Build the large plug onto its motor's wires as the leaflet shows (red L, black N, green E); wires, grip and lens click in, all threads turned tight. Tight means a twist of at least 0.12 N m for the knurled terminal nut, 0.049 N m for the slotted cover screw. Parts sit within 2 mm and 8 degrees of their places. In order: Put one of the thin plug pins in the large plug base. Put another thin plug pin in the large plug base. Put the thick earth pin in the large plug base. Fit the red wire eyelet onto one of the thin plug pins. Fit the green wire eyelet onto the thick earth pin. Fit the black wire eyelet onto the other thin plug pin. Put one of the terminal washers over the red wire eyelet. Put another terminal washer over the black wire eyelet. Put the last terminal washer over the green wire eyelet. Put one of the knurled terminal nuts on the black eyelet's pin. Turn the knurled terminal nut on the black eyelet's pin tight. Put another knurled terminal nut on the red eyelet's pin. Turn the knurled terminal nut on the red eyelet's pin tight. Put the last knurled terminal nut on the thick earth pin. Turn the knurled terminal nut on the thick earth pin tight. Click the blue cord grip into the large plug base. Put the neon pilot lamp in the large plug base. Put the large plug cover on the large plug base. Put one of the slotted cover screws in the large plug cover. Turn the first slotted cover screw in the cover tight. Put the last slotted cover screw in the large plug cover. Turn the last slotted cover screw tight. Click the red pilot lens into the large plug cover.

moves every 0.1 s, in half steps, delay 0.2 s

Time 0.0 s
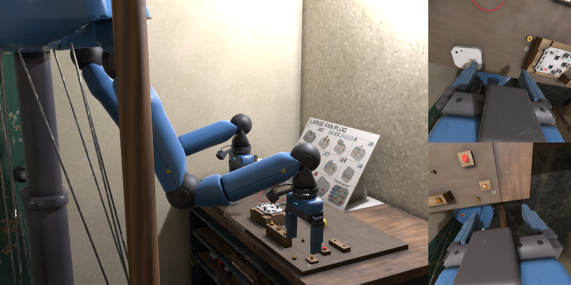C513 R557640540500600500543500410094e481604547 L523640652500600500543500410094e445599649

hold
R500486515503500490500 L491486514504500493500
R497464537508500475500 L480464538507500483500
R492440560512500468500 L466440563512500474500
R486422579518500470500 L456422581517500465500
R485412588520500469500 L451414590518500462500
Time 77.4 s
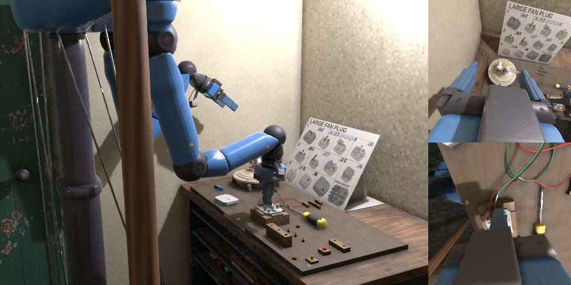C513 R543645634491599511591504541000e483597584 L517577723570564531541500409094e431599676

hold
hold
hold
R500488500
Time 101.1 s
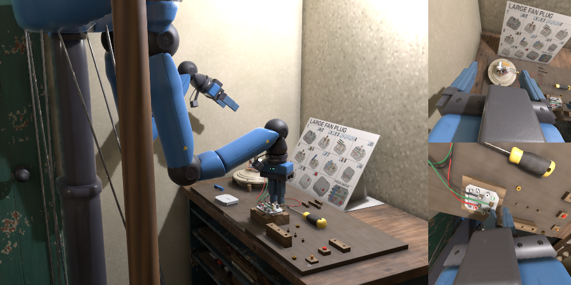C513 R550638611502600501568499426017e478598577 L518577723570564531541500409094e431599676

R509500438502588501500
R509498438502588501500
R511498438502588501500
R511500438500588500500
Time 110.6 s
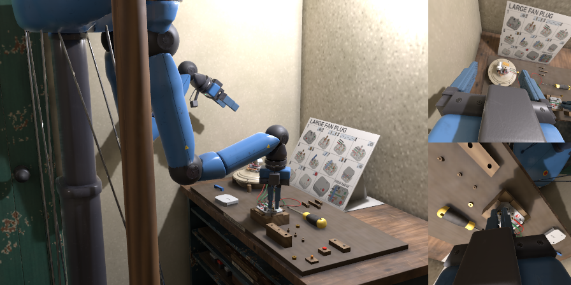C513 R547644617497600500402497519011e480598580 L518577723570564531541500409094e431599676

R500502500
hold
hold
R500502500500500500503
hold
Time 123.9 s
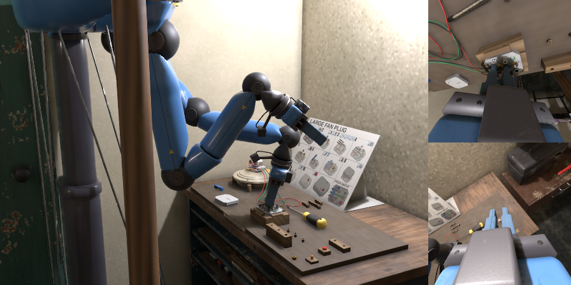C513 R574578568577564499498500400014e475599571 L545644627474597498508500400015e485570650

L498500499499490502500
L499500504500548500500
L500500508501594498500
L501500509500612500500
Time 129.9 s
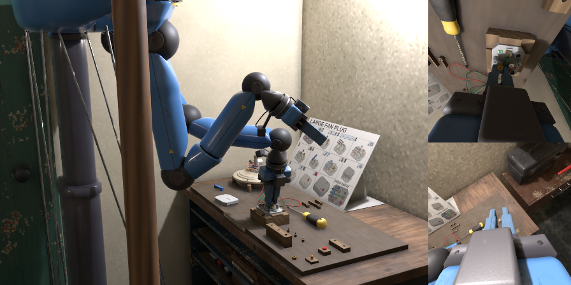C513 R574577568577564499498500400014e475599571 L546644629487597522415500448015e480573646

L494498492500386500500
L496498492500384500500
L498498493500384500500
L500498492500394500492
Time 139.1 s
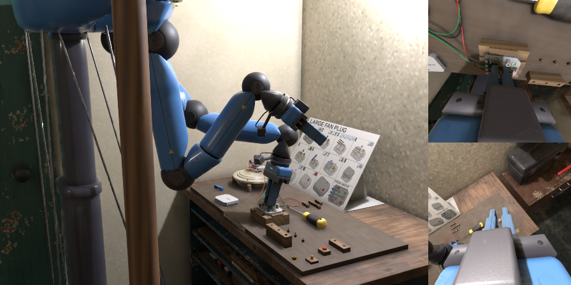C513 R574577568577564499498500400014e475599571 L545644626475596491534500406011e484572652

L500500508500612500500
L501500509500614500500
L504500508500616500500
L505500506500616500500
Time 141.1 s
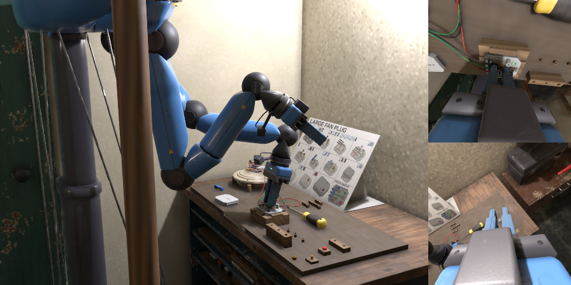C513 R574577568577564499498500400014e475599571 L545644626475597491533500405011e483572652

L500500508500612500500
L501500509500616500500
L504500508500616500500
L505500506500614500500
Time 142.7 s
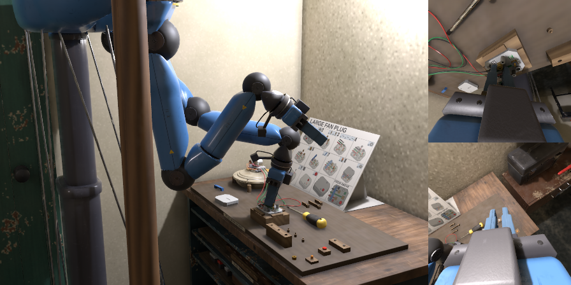C513 R574578568577564499498500400014e475599571 L545644627474597504486500401015e486569649

L499500496500438500500
L500500500500490500500
L499500504500548500500
L498500506500594500500
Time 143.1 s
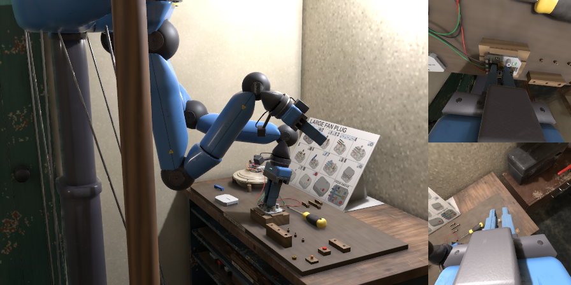C513 R574577568577564499498500400014e475599571 L545644627475597492532500405012e484572652

L500500508500612500500
L501500509500614500500
L504500508500616500500
L505500506500616500500
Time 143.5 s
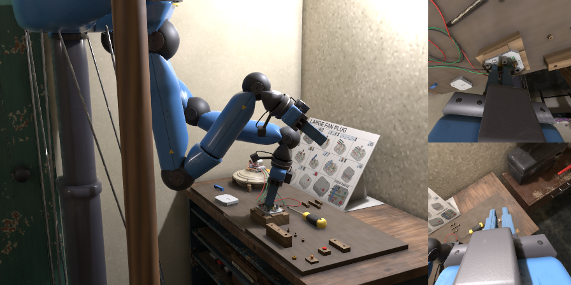C513 R574578568577564499498500400014e475599571 L545644628477597511457500410011e485569647

L507500504498614499500
L508500502500606500510
L504500499500564500504
L499500497500510500500
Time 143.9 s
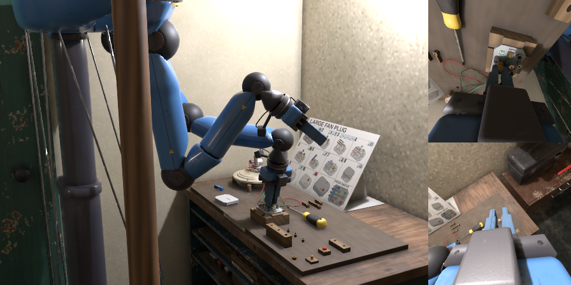C513 R574578568577564499498500400014e475599571 L547644630493597525404500474011e478575646

L493500496500450500500
L493500496500406500500
L493500496500388500500
L494498494500386500500
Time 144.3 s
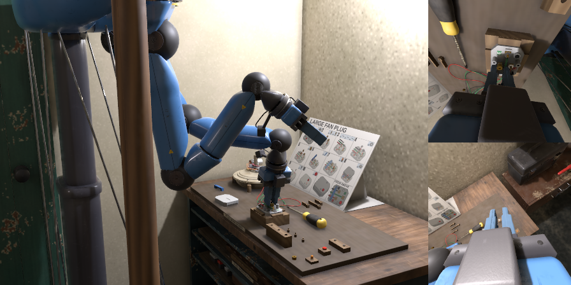C513 R574577567577564499498500400014e475599571 L546644629486597522415500448015e481572645

L494498494498386499500
L496498492498384499500
L497498491500386500500
L501498490500394500492
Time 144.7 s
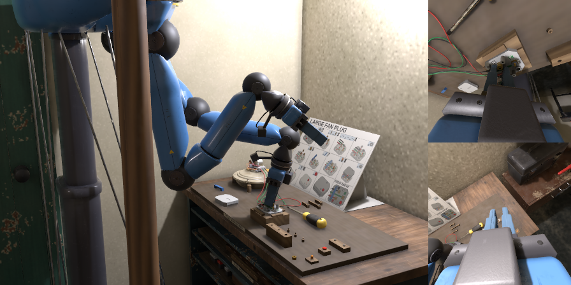C513 R574578568577564499498500400014e475599571 L545644628474597504486500401015e485569649

L500500494500436500500
L500500500499490502500
L499500504500550500500
L500500508500594500500
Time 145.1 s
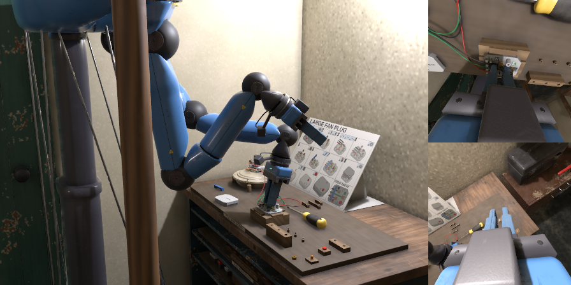C513 R574577568577564499498500400014e475599571 L545644626475596491533500405011e484572652

L500500508500612500500
L501500509500614500500
L504500508500614500500
L505500506500616500500
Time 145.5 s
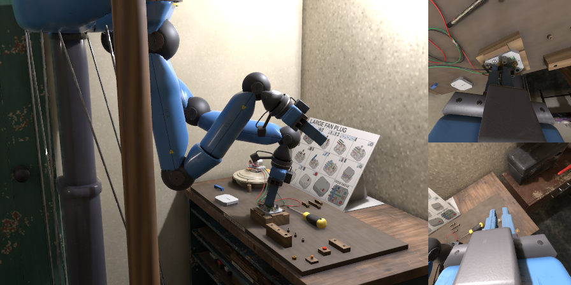C513 R574578568577564499498500400014e475599571 L545644628476597511456500410011e485569647

L505500504498616499500
L506500502500606500500
L504500501500566500500
hold
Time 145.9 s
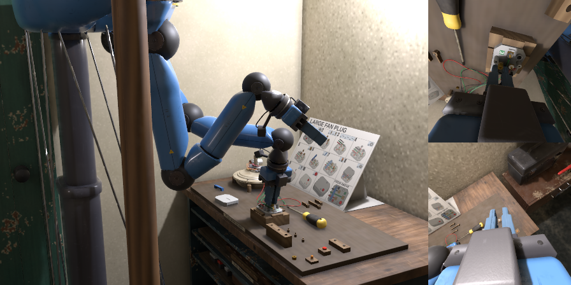C513 R574578568577564499498500400014e475599571 L547644630493597525403500474011e478575646

L498500499499504502500
hold
hold
L496500499500496500510
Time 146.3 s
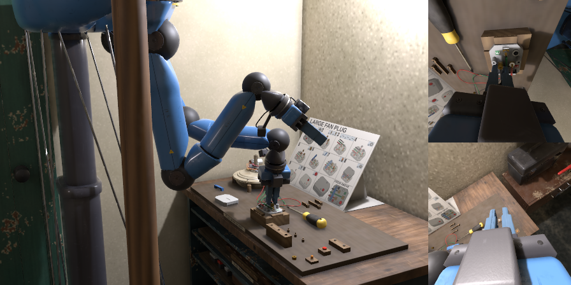C513 R574578568577564499498500400014e475599571 L547644630495597526401499484011e477576646

L496500499500486500504
L493500496498446499500
L491500495498406499500
L493500496500388500500
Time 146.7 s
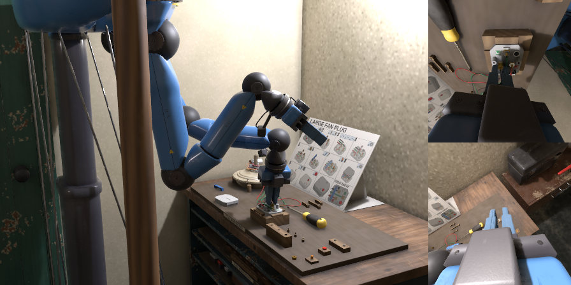C513 R574577568577564499498500400014e475599571 L546644630491597524406500466018e478575646

L494500494499386502500
L494498492499386502500
L497498491500384500500
L499498491500384500500
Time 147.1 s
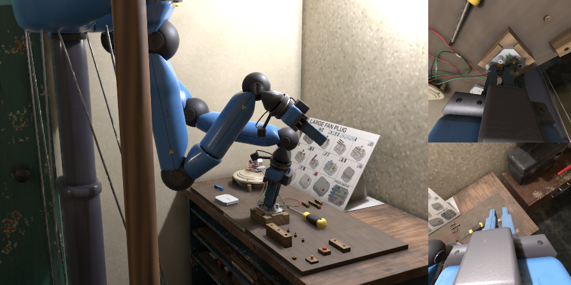C513 R574578567577564499498500400014e475599571 L545644628475597509464500407015e485569648

L499498491500394500492
L499498496500438500500
L500500500500490500500
L499502504500550500500
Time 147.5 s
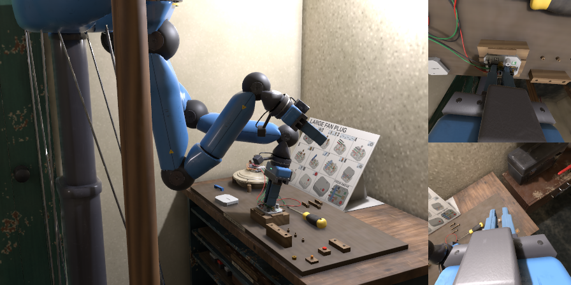C513 R574577568577564499498500400014e475599571 L545644626476597491534500406015e483572653

L500502506500594500500
L501500509500612500500
L501500509500614500500
L504500508500614500500
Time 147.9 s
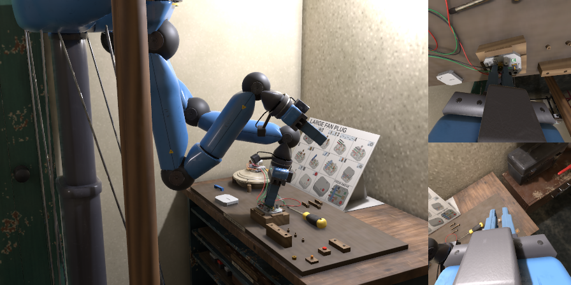C513 R574578568577564499498500400014e475599571 L545644628475597506476500403011e486569649

L505500506500614500500
L507500504500616500500
L506500502500606500510
L503500499500564500504
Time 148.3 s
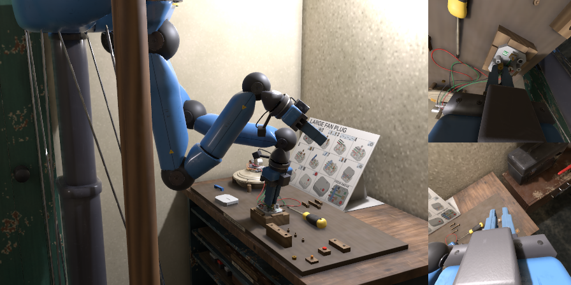C513 R574578568577564499498500400014e475599571 L546644630488597523410500455011e480573646

L499500497500510500500
L495500496498452499500
L493500496498406499500
L493498496500388500500
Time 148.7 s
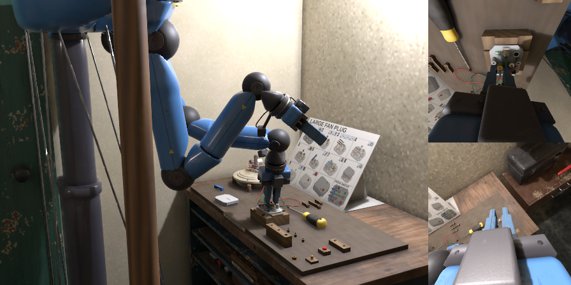C513 R574577568577564499498500400014e475599571 L546644629491597524406500467021e478575645

L494498494500386500500
L494500492500386500500
L496500492500384500500
L499498491500384500500
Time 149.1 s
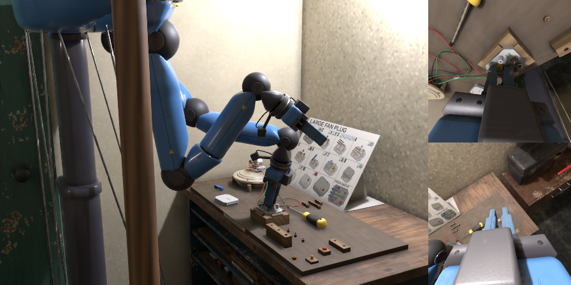C513 R574578567577564499498500400014e475599571 L545644628476597509464500407015e485569648

L499498491500394500492
L499498496500438500500
L500500500497490501500
L499500504498548499500
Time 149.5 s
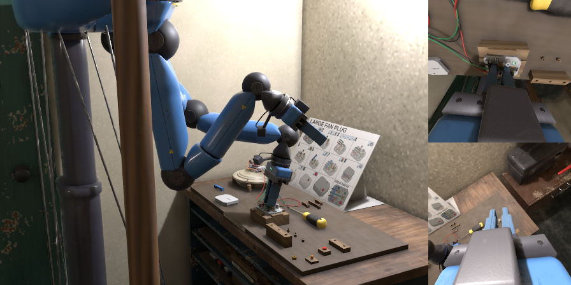C513 R574577568577564499498500400014e475599571 L545644626476597492534500406015e483572652

L500500506500594500500
L501500509502612501500
L501500509500616500500
L502500507500614500500
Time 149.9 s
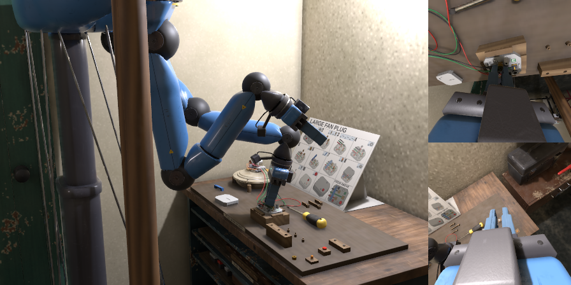C513 R574578568577564499498500400014e475599571 L545644628474596506477500403011e486568648

L505500506500614500500
L507500504498616499500
L506500502498608499510
L502500501500564500504
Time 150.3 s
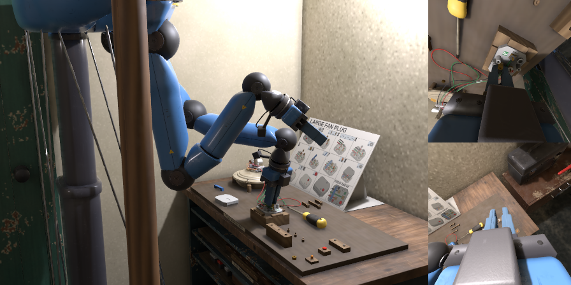C513 R574578568577564499498500400014e475599571 L546644630488597523410499456011e480573646

L499500497500510500500
L493500496500450500500
L493498496500406500500
L493500496500388500500
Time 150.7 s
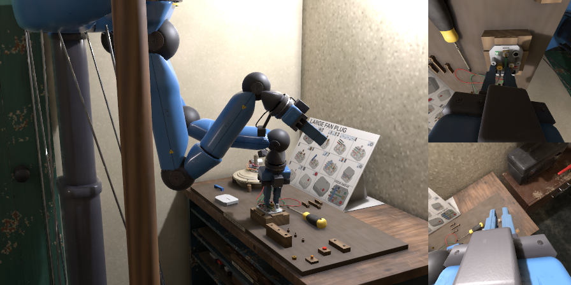C513 R574577567577564499498500400014e475599571 L546644629491597524406500466015e479574645

L494500494500386500500
L494498494500386500500
L494498492500386500500
L499498491500384500500
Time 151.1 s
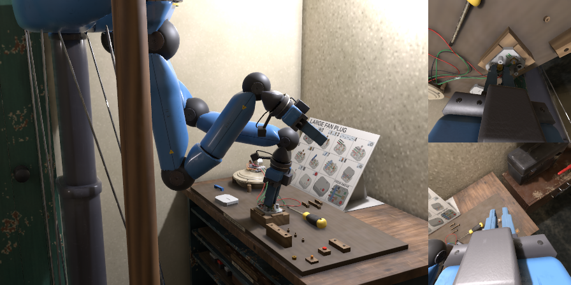C513 R574578567577564499498500400014e475599571 L545644628476597509464500407015e485569648

L500498492500394500492
L500500494500438500500
L499502497500490500500
L501500504500548500500
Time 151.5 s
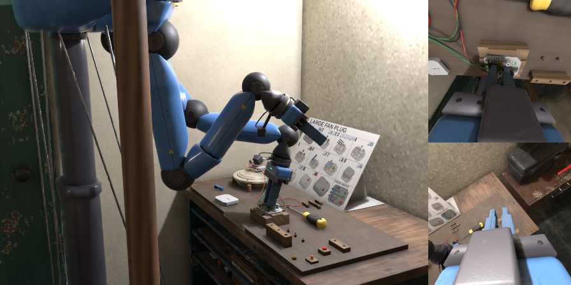C513 R574577568577564499498500400014e475599571 L545644626476597491534500406015e483572652

L500500508500594500500
L500500508500612500500
L501500509500614500500
L504500508500616500500
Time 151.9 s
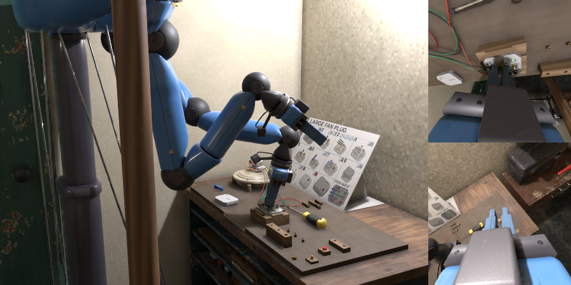C513 R574578568577564499498500400014e475599571 L545644628475597506477500403011e485569649

L505500506500616500500
L507500504500614500500
L508500502500606500500
L504500499500566500500
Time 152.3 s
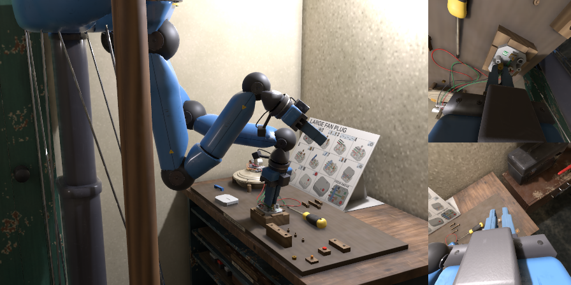C513 R574578568577564499498500400014e475599571 L546644630488597523410500456011e480573646

L501500498500524500500
hold
hold
L497500497497498501510
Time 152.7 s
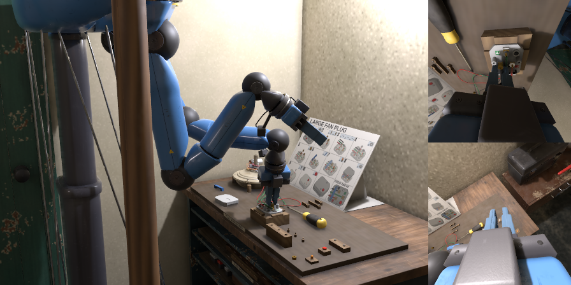C513 R574577568577564499498500400014e475599571 L547644630496596526401500484011e476576646

L497500497497498501504
L497500497500492500500
L495500496500456500500
L493498496500418500500
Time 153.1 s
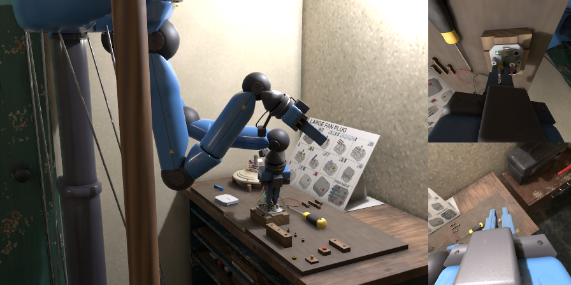C513 R574578568577564499498500400014e475599571 L547644630495597526402500482018e477576646

L493498496500400500500
L494500494500396500500
L494500494500398500500
L494498494500398500500
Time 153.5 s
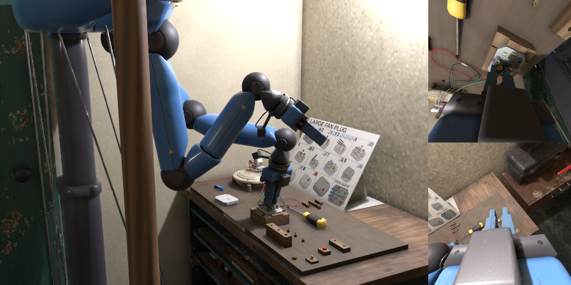C513 R574578567577564499498500400014e475599571 L545644629480596517437500423015e484569646

L496498492500398500500
L499498491500404500485
L499500496500442500500
L501500498500480500500
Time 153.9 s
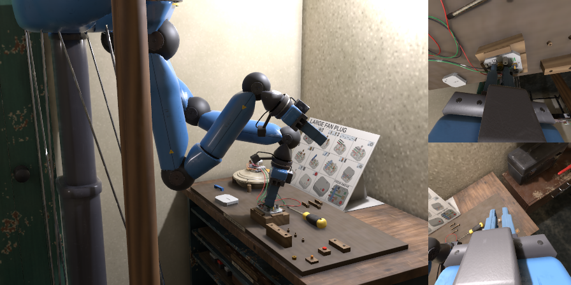C513 R574577568577564499498500400014e475599571 L545644627474596498508500400015e485570650

hold
hold
hold
L499500502498508499500
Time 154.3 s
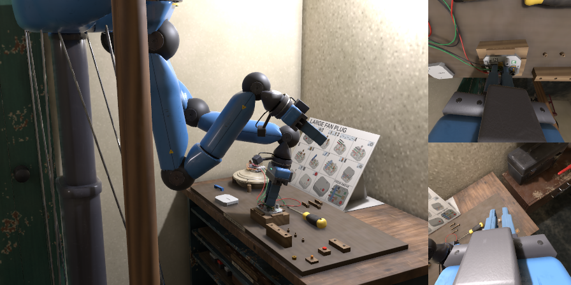C513 R574578568577564499498500400014e475599571 L545644627474596496517500401011e485570651

L499500504498544499500
L500500508500582500500
L501500509500600500500
L502500507500604500500
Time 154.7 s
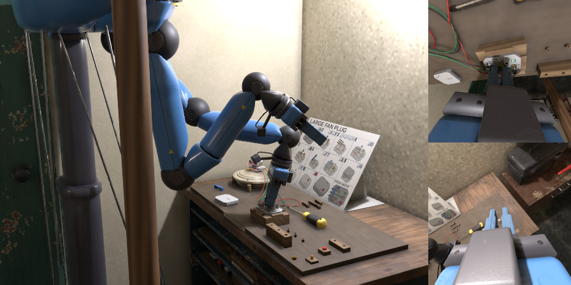C513 R574577568577564499498500400014e475599571 L545644628474597504484500401011e486569649

L505500506500604500500
L505500506500596500500
L502500501498560499500
hold
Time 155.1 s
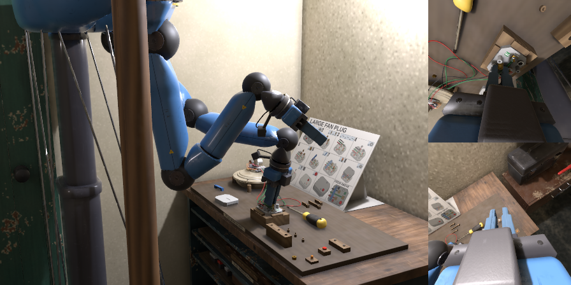C513 R574578568577564499498500400014e475599571 L546644630484596521420500440011e482571646

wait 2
L499500497500500500510
L499500497500500500504
L497500497500476500500
L494500494498434499500
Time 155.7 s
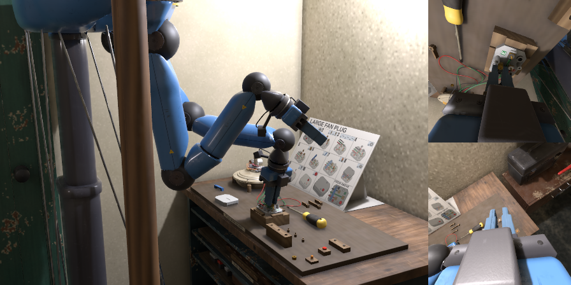C513 R574578568577564499498500400014e475599571 L546644630487597522415500448011e481572646

L494498492498406499500
L496498492499398502500
L495500494499422502485
L499500497500464500500
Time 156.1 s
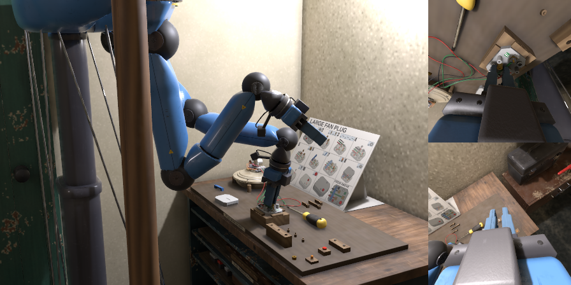C513 R574578567577564499498500400014e475599571 L545644628477597512452500412015e485568647

hold
L498500499
L499500502500524500500
L501500504500564500500
